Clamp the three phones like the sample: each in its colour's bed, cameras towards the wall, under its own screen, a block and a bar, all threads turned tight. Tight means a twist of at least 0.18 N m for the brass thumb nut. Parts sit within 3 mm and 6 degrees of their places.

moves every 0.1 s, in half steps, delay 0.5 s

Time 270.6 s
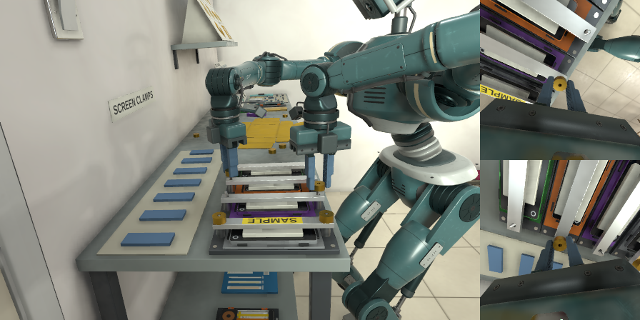C519 R488571429500600500543500410024e517517498 L536571401500600500599500515024e588498350

hold
hold
R500500500500502500500 L500496500501502498500
L499492502
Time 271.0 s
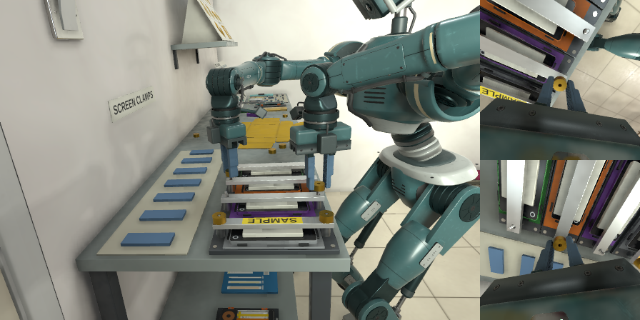C519 R488571429500600500543500410024e517517498 L536571401500600500599500515024e588498350

hold
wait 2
L500502500
L500504500500512500500
L500504500499526502500
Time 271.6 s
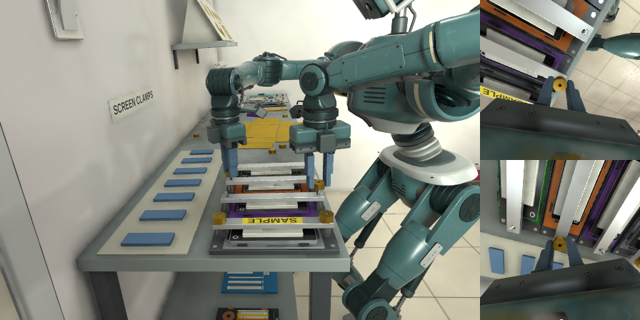C519 R488571429500600500543500410024e517517498 L536570401500600500599500515024e588498350

R500500500500512500500 L500504500499534502500
R500500500500524500500 L500504500500534500500
R500502500500522500500 L500506500500524500500
R500504500 L500506500
R500506500 L500506500
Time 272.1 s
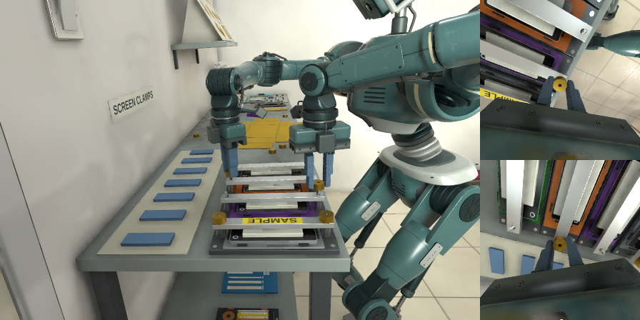C519 R488571429500600500543500410024e517517498 L536570401500600500600500506024e588498350

R500508500 L500506500
R500508500 L500506500
R502506501 L500506500
hold
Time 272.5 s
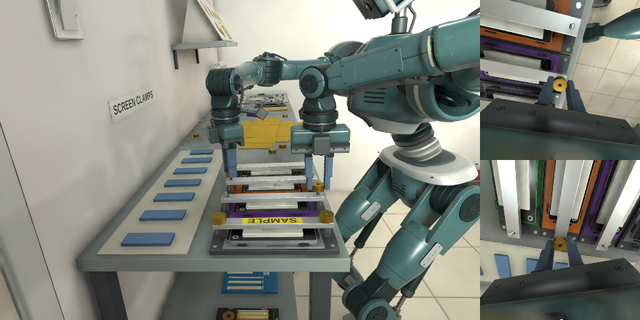C519 R488572429500600500531500405024e517517498 L536571401500600500599500489024e587499350

hold
R500504500501548498500 L502502501500548500500e500500500
R500504500501594498500 L502504501500596500500
R500504500502614501500 L502504501500618500500
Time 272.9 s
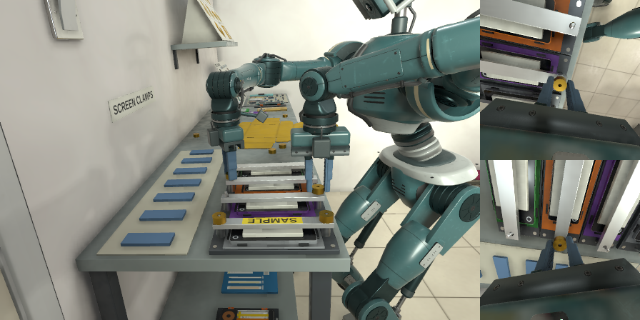C519 R488573429500600500531500405024e517518498 L536573401500600500599500489024e587500350

R500504500502618501500 L503504499502618501500e505508496
R500504500502618501500 L503504499502618501500
R500504500502618501500 L503504499499620502500
R500504500502618501500 L503504499499620502500e501508498
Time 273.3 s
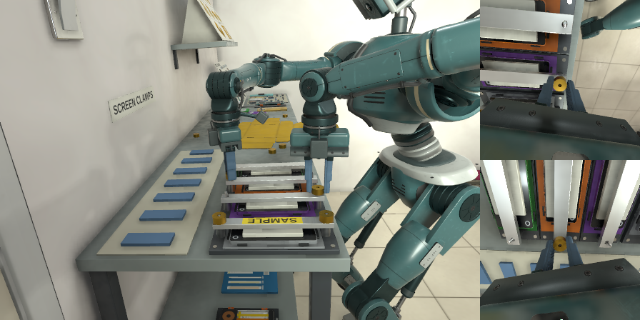C519 R488573429500600500499500400024e517518498 L536573401500600500590500457023e587500350

R500504500500618500500 L503504499500620500500
R500504500500618500500 L503504499500620500500
R500504500502618501500 L503502499500620500500e501506498
R500504500502618501500 L503502499500618500500
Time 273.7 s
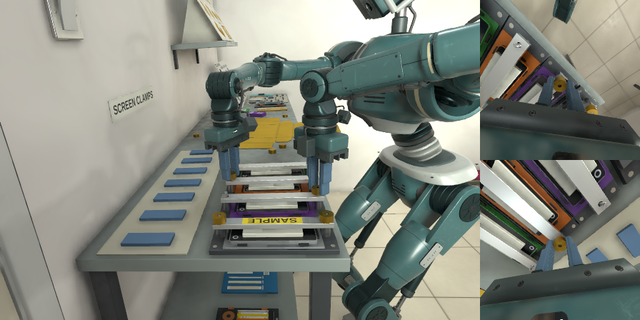C519 R488573429500600500424500435024e517517498 L536573401500600500526500404023e587502349

R500504500502618501500 L501504498500618500500
R500504500500618500500 L501504498500620500500e501506498
R500504500500618500500 L500504500500620500500
R500504500502618501500 L502504501499620502500
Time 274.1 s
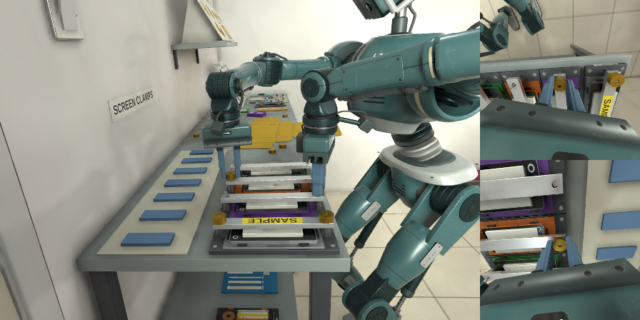C519 R488573429500600500401500514024e517517498 L536573400500600500443499418023e588503348

R500504500502618501500 L502504501499620502500e501504498
R502504501502616501500 L502502501500620500500
R502504501500618500500 L502502501500620500500
R502504501502618501500 L502502501500620500500e501502498
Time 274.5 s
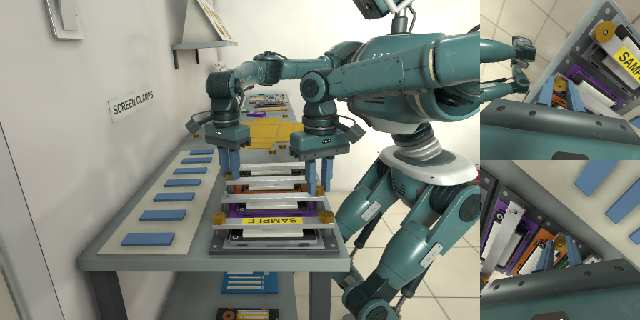C519 R488573429500600499445501583023e518516498 L536573400500600500401500489023e588505348

R502504501502618501500 L502502501500620500500
R502504501500618500500 L502502501500620500500
R502504501500618500500 L502502501500620500500
R502504501502618501500 L502502501499620502500e500502500
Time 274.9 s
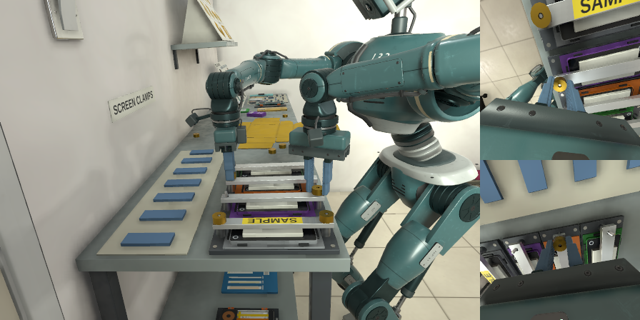C519 R488573429500600499526501596023e518515498 L535573400499600500427500569023e588506348

R500504500503610499500 L502502501499612502500
R500504500500570500500 L503502499500570500500
R500504500500528500500 L501502498500528500500
hold
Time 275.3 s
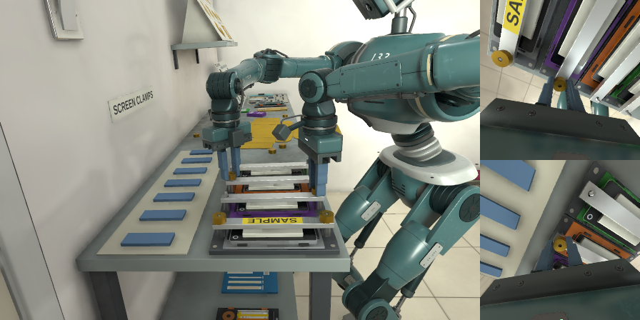C519 R488573429500600500590501544023e518514498 L535573401500600500505500600023e587507348

hold
R500500500
hold
hold
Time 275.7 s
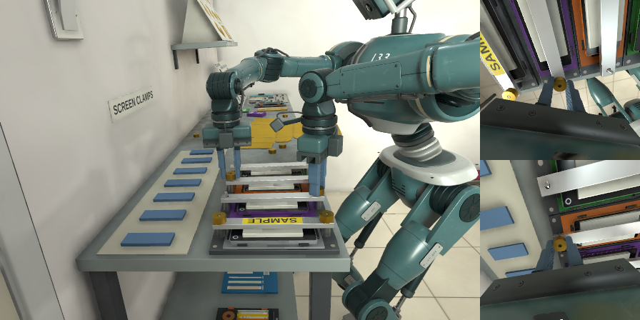C519 R488573429500600500600500493023e518514497 L535573401500600500555500583023e587507348

hold
R500500500500452500510 L501502498500450500510
R500502500500402500500 L501502498501402498500
R500502500501380498500 L503500499501380498500e502494501
R500500500501380498500 L501498498499378497500
R500498500498378499500 L500498500498378499500
R500498500498378499500 L500500500500378500500e502494501
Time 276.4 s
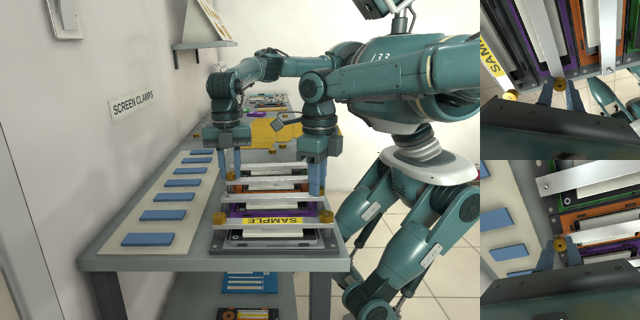C519 R488573429500600500600500506027e518514497 L535573401500600500544500590025e587508348

R500498500500378500500 L502498501500378500500
R501498498500378500500 L501498498501378498500
R501500498498378499500 L501498498501378498500e502494501
R500500500498378499500 L501500498501378498500
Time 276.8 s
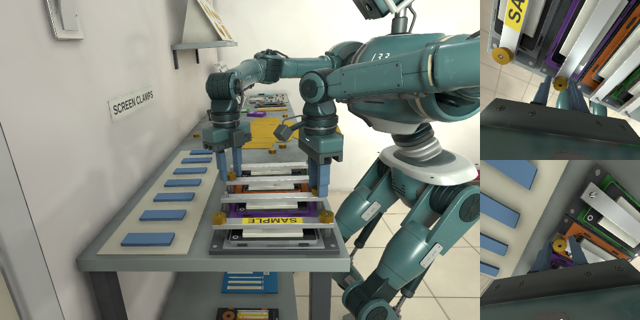C519 R488573429500600500560500580033e518515497 L535573400500600500460500591033e587507348

R499500502500378500500 L502500501500378500500e501490503
R500500500500378500500 L500500500500378500500
R501500498498380499500 L500500500501380498500
R500500500498378499500 L500500500501378498500e502492501
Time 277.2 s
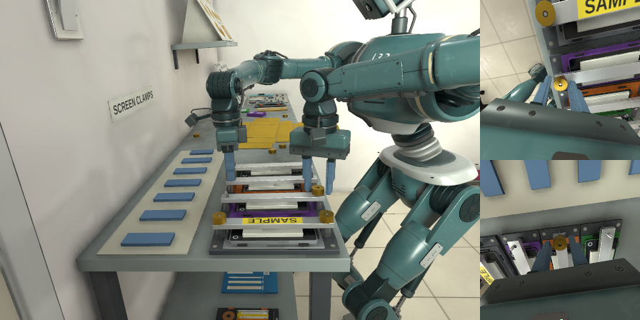C519 R488573429500600500476500597033e518516498 L536573400500600500404500526033e588506348

R497500501500378500500 L500500500501378498500
R500500500500378500500 L499500502498378499500
R501500498500378500500 L500500500499378497500e499490502
R500500500500378500500 L500500500501378498500
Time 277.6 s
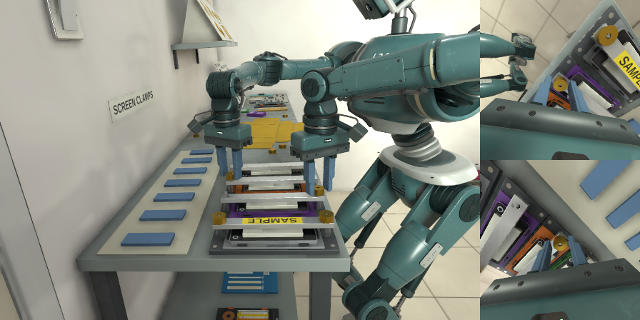C519 R488573429500600500410500543033e517517498 L536573400500600500418500443033e588504348

R500500500498378499500 L498500499500376500500
R500502500499378497500 L500502500500378500500e501490503
R500502500501378498500 L500500500501380498500
R500500500500378500500 L500498500501378498500
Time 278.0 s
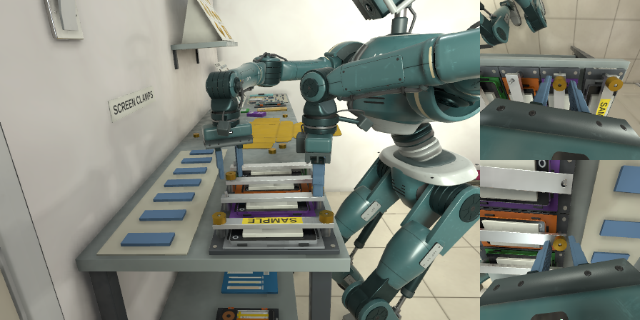C519 R488573429500600500409500458033e517518498 L536573400500600500492500400033e587503349

R500500500500380500500 L500500500499378497500
R500500500498380499500 L500502500499378497500e499506497
R500500500498378499500 L500500500501378498500
R500500500500394500480 L501500498500396500480
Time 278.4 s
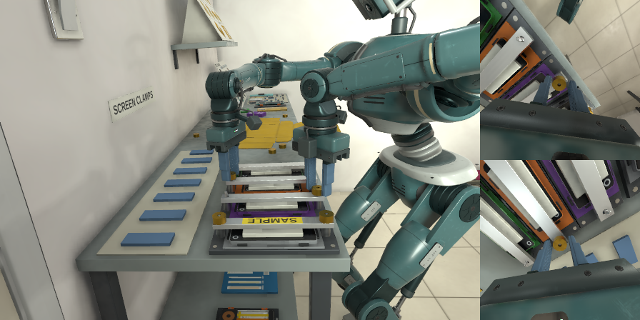C519 R488573429500600500476500403033e518518497 L536573400500600500573500431033e588501349

R500500500500476500500 L500500500500478500500
R500500500500566500500 L500500500500566500500
R500500500502614501500 L502500501500612500500e497504501
R500500500502622501500 L502500501499622502500
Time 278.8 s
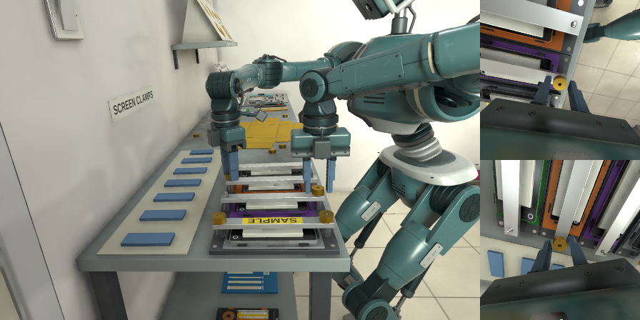C519 R488573429500600500550500413033e517519498 L536573400500600500600500502033e587501349

R500500500500622500500 L502500501499622502500
R500500500500622500500 L504500502500622500500e502506496
R500500500502622501500 L504500502500622500500
R500500500502622501500 L504500500500624500500
